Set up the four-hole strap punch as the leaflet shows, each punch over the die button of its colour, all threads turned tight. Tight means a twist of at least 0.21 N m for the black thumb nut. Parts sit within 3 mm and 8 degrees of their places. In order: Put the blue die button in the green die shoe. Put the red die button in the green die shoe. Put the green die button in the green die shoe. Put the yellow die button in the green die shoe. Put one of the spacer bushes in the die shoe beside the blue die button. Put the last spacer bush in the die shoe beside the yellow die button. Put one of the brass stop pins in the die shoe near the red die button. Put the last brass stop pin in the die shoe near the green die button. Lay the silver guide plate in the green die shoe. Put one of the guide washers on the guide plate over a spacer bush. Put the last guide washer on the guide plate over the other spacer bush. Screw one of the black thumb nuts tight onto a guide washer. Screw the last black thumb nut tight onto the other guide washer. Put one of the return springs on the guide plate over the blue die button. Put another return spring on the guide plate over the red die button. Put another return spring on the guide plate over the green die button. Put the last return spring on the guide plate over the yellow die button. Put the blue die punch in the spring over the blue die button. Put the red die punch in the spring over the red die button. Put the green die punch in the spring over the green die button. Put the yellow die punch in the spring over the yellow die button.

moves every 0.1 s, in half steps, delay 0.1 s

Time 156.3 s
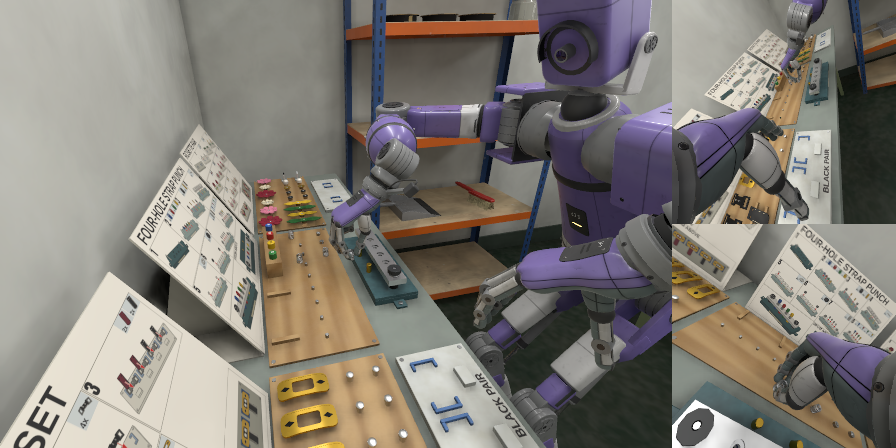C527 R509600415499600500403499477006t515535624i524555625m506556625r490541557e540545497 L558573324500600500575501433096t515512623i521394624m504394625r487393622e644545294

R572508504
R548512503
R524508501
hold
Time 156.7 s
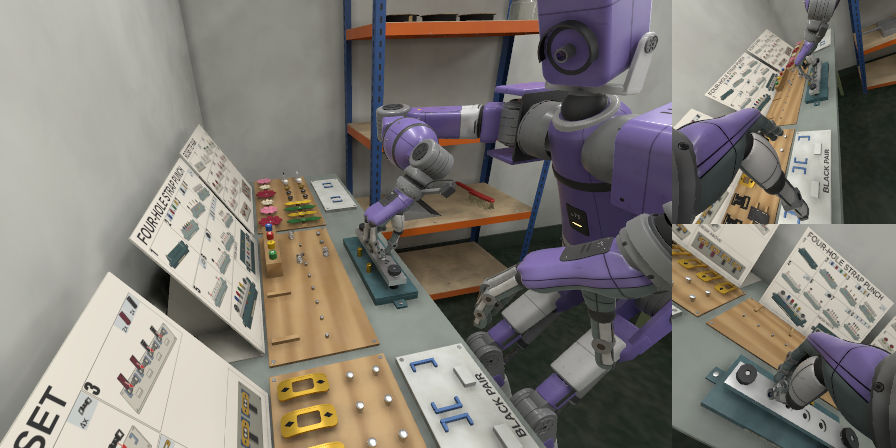C527 R525601416499600500403499477006t515535624i524555625m506556625r490542556e540546497 L558573324499600500575501433096t515512623i521394624m504394625r487393622e644545294

hold
hold
R498504500500500502500
R500508500501500506500
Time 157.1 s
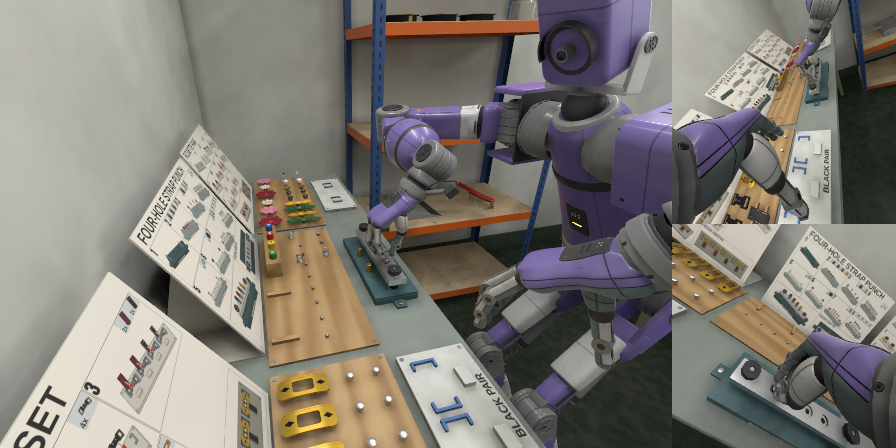C527 R526601416500600500403500477006t515535624i524555625m506556625r490542556e540547496 L558573324499600500575501433096t515512623i521394624m504394625r487393622e644545294

R502510500501500506500
R500508498
R500504500500500502500
hold
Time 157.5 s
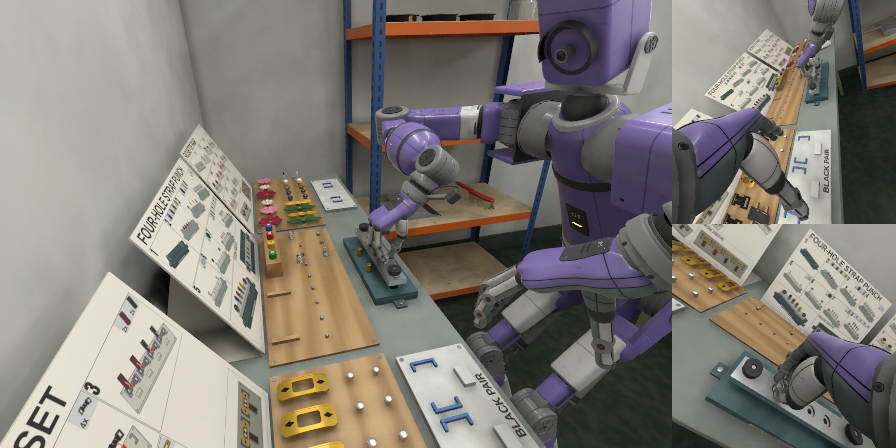C527 R526603415496600501403497477006t515535624i524555625m506556625r490542556e539548495 L558573324499600500575501433096t515512623i521394624m504394625r487393622e644545294

hold
R498502500
R498502498
R500500498
R502500498
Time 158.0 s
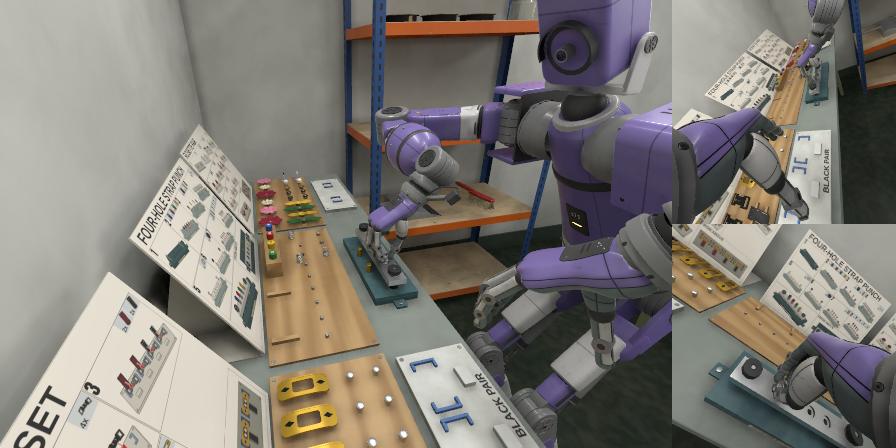C527 R526603415496600501403496477006t515535624i524555625m506556625r490542556e539548495 L558573324499600500575501433096t515512623i521394624m504394625r487393622e644545294

R504500500
R502502502
R500504502
R498506500
